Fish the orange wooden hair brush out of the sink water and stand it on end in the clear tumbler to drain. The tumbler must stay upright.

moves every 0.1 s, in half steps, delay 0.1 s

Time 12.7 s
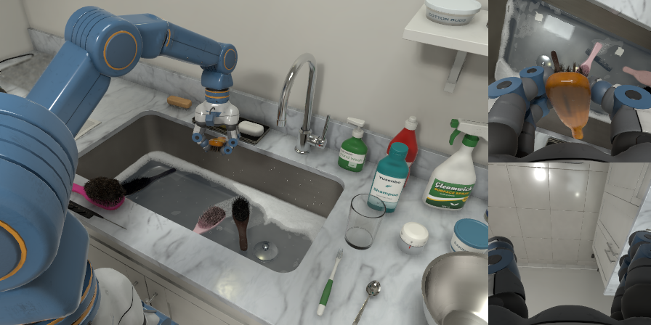C539 R474585282500600500551500586115t500428616i515570617m485570617e399549272 L491644449501594467400501498025t500525614i515478616m484475617e445566411

L550448465468460496500
L552448466470460493500
L552450466470460490500
L553450465471460489500
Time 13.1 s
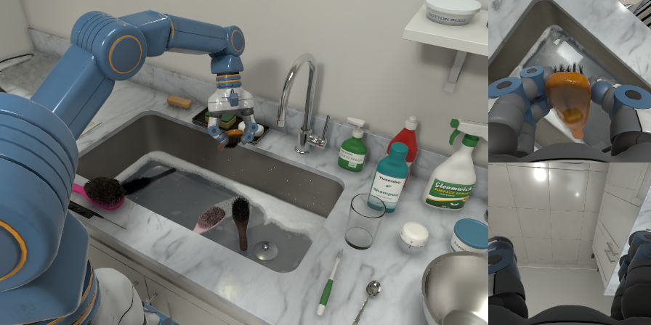C539 R474585282500600500551500586115t500428616i515570617m485570617e399549272 L503632441518583448405501468025t500525614i515478616m484475617e445567412

L555452466472460487500
L556454467472460484500
L556456467474460481500
L558456468477460481500
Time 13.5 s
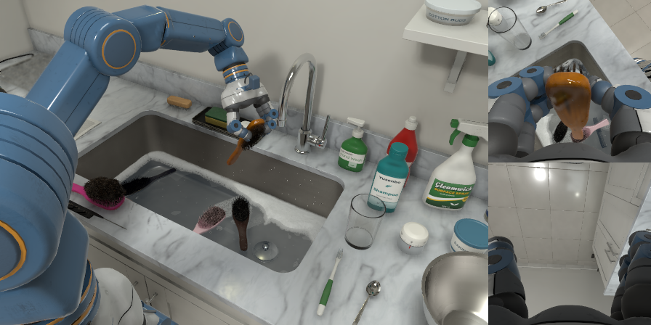C539 R474585282500600500551500586115t500428616i515570617m485570617e399549272 L515622434544568442420501440025t500525614i515478616m484475617e442563410

L561458468478460479500
L564460467478460476500
L566460467480460473500
L572462469483460473500
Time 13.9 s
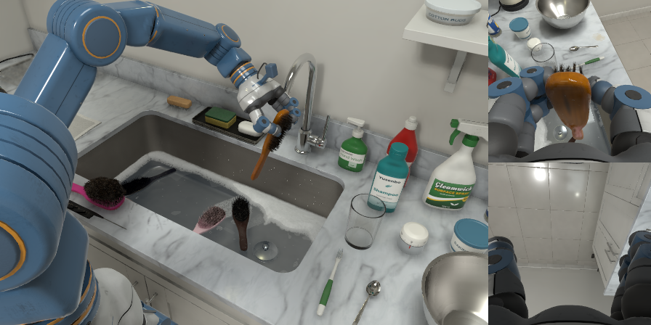C539 R474585282500600500551500586115t500428616i515570617m485570617e399549272 L528614427569551448439500421025t500525614i515478616m484475617e439557405

L582462466486462472500
L595462465488464472500
L605466465491468476500
L610474469494474481500
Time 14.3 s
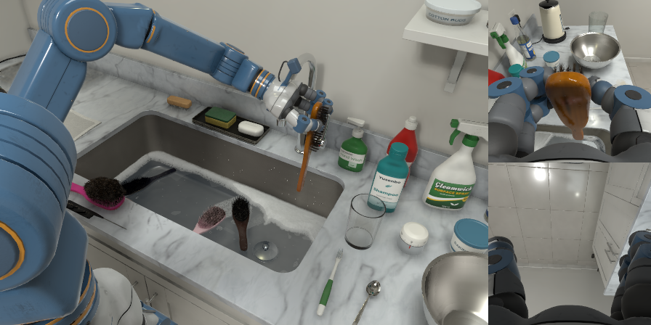C539 R474585282500600500551500586115t500428616i515570617m485570617e399549272 L550605418591527468467500406025t500525614i515478616m484476617e441556401

L607486476498484486500
L598498485500492493500
L572510496
L545518503
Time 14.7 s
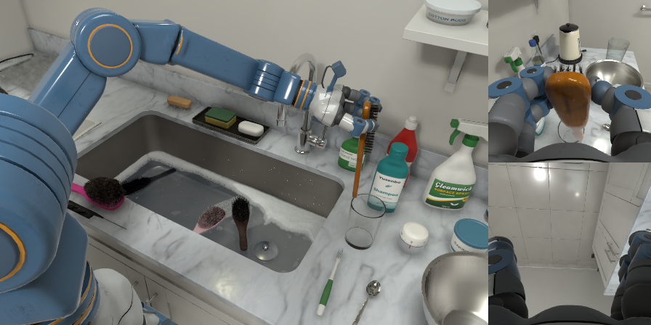C539 R474585282500600500551500586115t500428616i515570617m485570617e399549272 L569604415594521475474500403025t500525614i515478616m484476617e452565401

R497498500 L519512504501500498500
hold
hold
hold
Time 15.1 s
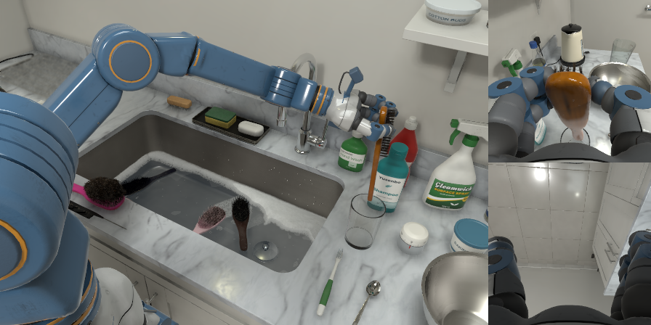C539 R474585282500600500551500586115t500428616i515570617m485570617e399549272 L573606415595521475474500403025t500525614i515478616m484476617e455567402

L501516506
L500536510501500498500
L499558512500500497500
L499574509
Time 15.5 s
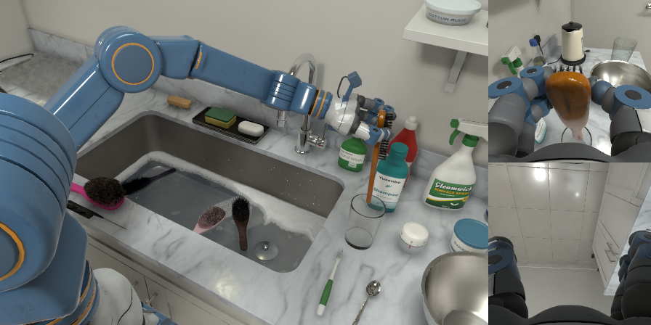C539 R474585282500600500551500586115t500428616i515570617m485570617e399549272 L573611416595520475474501403025t500525614i515478616m484476617e457571404

L495586506
L492586504
L493574502
L493560502
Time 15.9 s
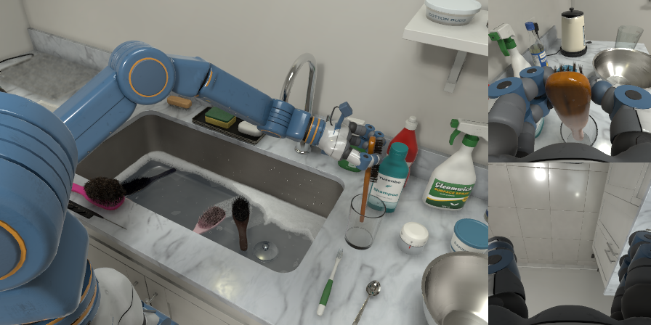C539 R474585282500600500551500586115t500428616i515570617m485570617e399549272 L573630418595520475474500403025t500525614i515478616m484476617e460579407

L494546501
L494532501
L497516500
hold
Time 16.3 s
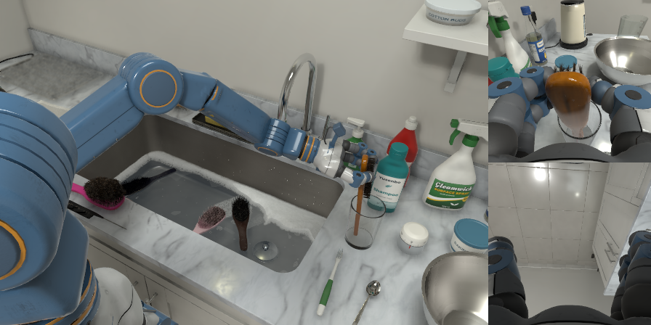C539 R474585282500600500551500586115t500428616i515570617m485570617e399549272 L572639418595520475474501403025t500525614i515478616m484476617e462583408

hold
Lt500489495i501508496m501510496
Lt500496499i500503499m500504499
Lt500501500i500499500m500499500
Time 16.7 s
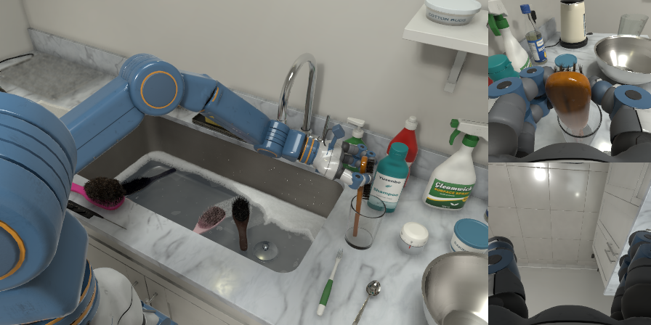C539 R474585282500600500551500586115t500428616i515570617m485570617e399549272 L572639418595520475474500403026t500525615i515478616m484475617e462583408

Lt500501500i500499500
Lt500502500i500498500m500498500
Lt500502500i500498500m500498500
Lt500506500i500492500m500494500
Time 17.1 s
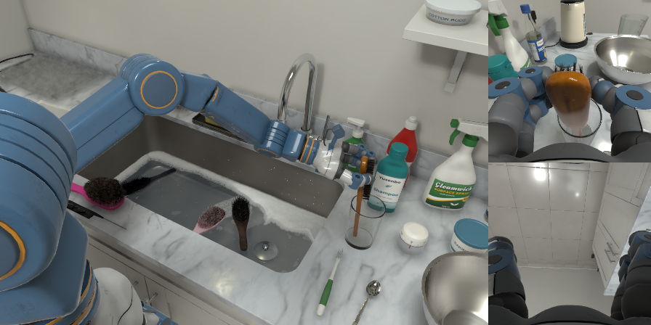C539 R474585282500600500551500586115t500428616i515570617m485570617e399549272 L572639418595520475474500403031t500528615i515476616m484473617e462583408

Lt500511501i500489501m500491500
Lt500509501i500490501
Li500493501
Li500496500
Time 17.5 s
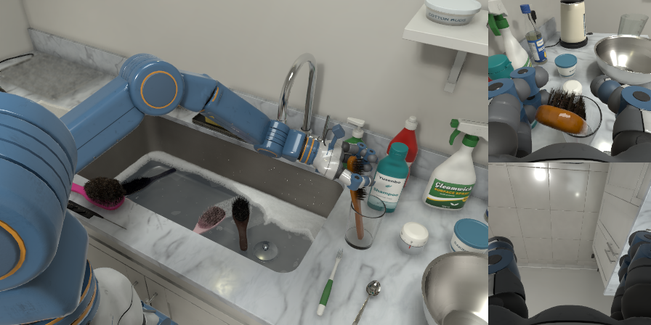C539 R474585282500600500551500586115t500428616i515570617m485570617e399549272 L572639418595520475474500403048t500536616i515466617m484465617e462583408

hold
L497500500t500502500i500497500m500497500
L482496504t500508500i500492500m500492500
L464490508t500513500i500487500m500487500
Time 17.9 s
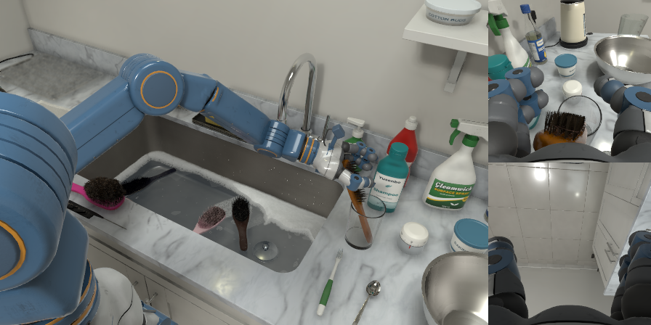C539 R474585282500600500551500586115t500428616i515570617m485570617e399549272 L570639418595520475474500403054t500539616i515463617m484462617e461582408

L445484514t500512500i500488500
L431476516
L426462520
L427448518
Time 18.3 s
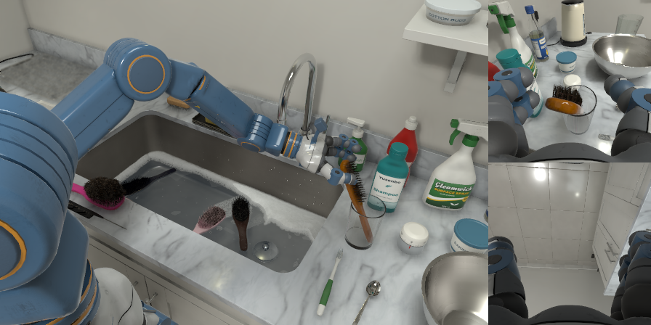C539 R474585282500600500551500586115t500428616i515570617m485570617e399549272 L558635421595520475475500403075t500550616i515452617m484452617e453572409

L438442514
L453440510
L470450508
L484464505
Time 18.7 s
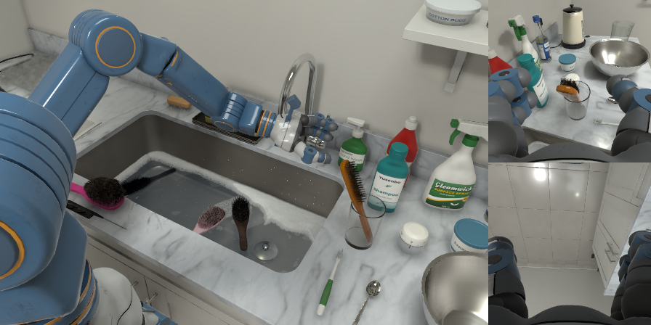C539 R473585282500600500551500586115t500428616i515570617m485570617e399549272 L545621425595520475475500403077t500551616i515451617m484451617e443561407

L492482504
hold
hold
hold
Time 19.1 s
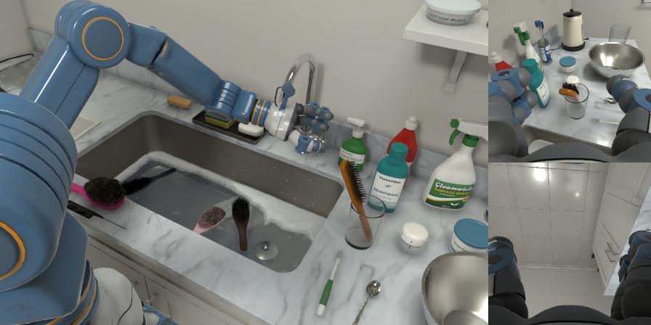C539 R474585282500600500551500586115t500428616i515570617m485570617e399549272 L544619425595520475475500403077t500551616i515451617m484451617e442560406

hold
hold
hold
hold
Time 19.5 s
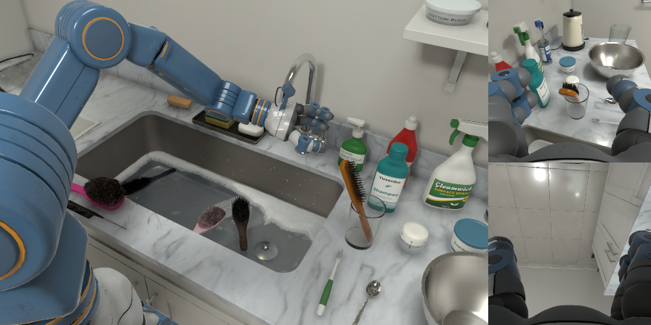C539 R474585282500600500551500586115t500428616i515570617m485570617e399549272 L544619425595520475474500403077t500551616i515451617m484451617e442560406

hold
hold
hold
hold
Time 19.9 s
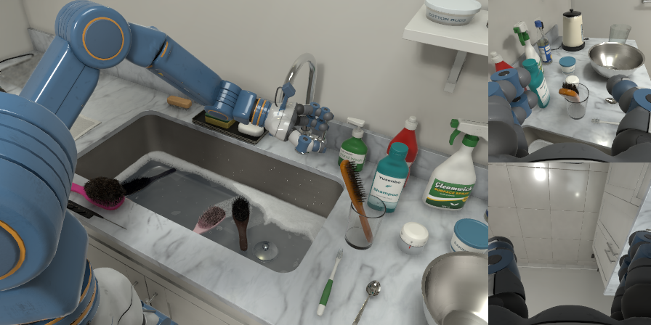C539 R474585282500600500551500586115t500428616i515570617m485570617e399549272 L544619425595520475474500403077t500551616i515451617m484451617e442560406

hold
hold
hold
hold
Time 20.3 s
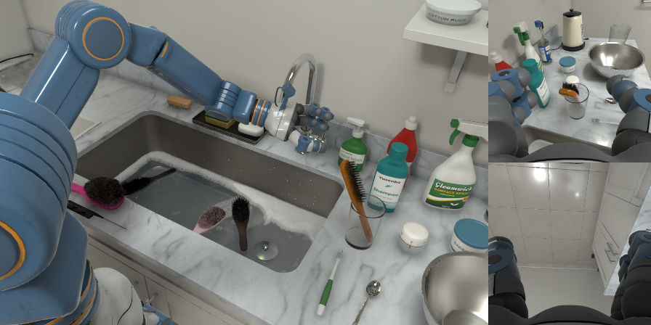C539 R474585282500600500551500586115t500428616i515570617m485570617e399549272 L544619425595520475474500403077t500551616i515451617m484451617e442560406

done
